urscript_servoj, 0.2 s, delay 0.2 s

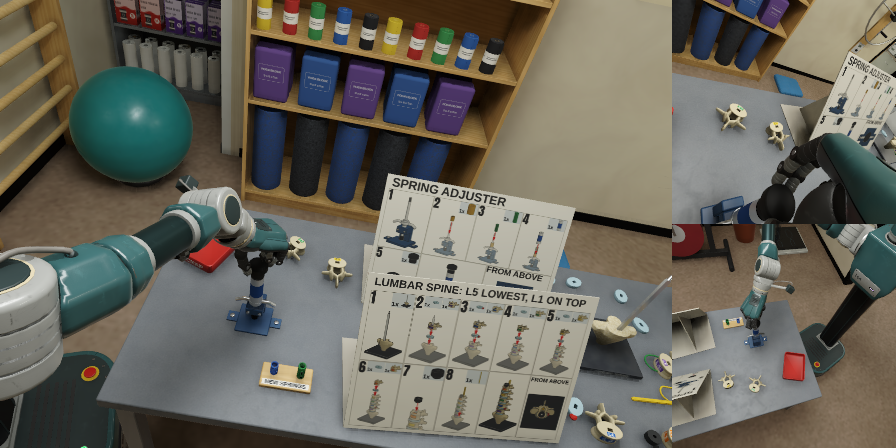R joints 113 53 -125 113 -109 39 -137, 549 -134 181, 1 1 -100, 89 46 1, 30, tips 14 24 125, 24 68 126, 6 69 126, -10 43 56, -22 41 51. Torso joints 667. Base. Camera 427 -710 846, 31 67 -67, 95 -27 16
servoj([1.9743, 0.9224, -2.1761, 1.9639, -1.9039, 0.6784, -2.3926])
rq_move(176)
set_thumb([0.014, 0.024, 0.125])
set_index([0.024, 0.068, 0.126])
set_middle([0.006, 0.069, 0.126])
set_ring([-0.010, 0.043, 0.056])
set_little([-0.022, 0.041, 0.051])
set_torso([0.667])
set_base([0.000, 0.000, 0.0000])

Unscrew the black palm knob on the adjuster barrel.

servoj([1.9556, 0.9046, -2.1508, 1.9993, -2.0437, 0.7941, -2.1060])
rq_move(156)
set_thumb([0.013, 0.020, 0.125])
set_index([0.024, 0.073, 0.126])
set_middle([0.007, 0.074, 0.126])
set_little([-0.021, 0.041, 0.052])
